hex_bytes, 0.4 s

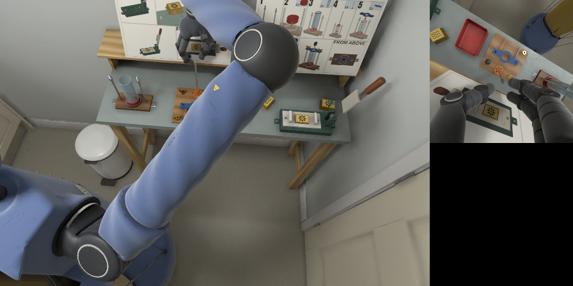R -65 802 750, -6 100 -7, -94 -8 -34, 24, tips 0 -24 177, 15 22 178, -15 22 178. Base. Camera 1856, 1 90 44, 100 -1 0

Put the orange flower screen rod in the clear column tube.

80180F8DC800800800D7D800800800800800800800800800800800800
